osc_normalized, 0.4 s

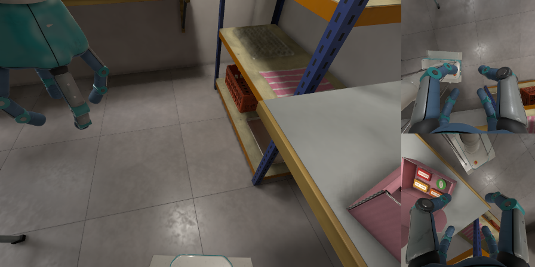R 318 -164 1089, -7 -6 -100, 97 21 -8, 82, tips 0 -47 123, 48 0 123, 0 48 123, -48 0 123. L 330 181 924, -1 20 -98, 67 73 14, 54, tips 0 34 123, 34 0 123, 0 -33 123, -34 0 123. Base. Head 1 51. Camera 152 1 1090, 63 2 -78, 2 -100 0

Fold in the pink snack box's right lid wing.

[-0.001, -0.007, 0.000, 0.000, 0.000, 0.000, -0.29, 0.000, 0.000, 0.000, 0.000, 0.000, 0.000, 0.000, 0.000, 0.000, 0.000, 0.000, 0.000, 0.002, -0.005, -0.001, 0.000, 0.000, 0.000, 0.14, 0.000, 0.000, 0.000, 0.000, 0.000, 0.000, 0.000, 0.000, 0.000, 0.000, 0.000, 0.000, -0.005, 0.064, -0.350, 0.000, 0.000]
